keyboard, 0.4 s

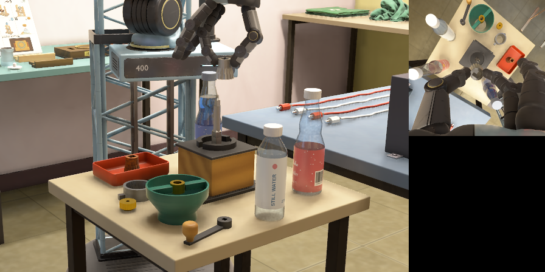R 47 220 1389, -12 96 -26, -94 -3 34, 22, tips 0 -24 175, 30 95 176, 0 21 178, -30 108 171. Camera 1318, 0 27 96, 100 -1 0

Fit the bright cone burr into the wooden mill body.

> a12 f16 s15 q1 x15
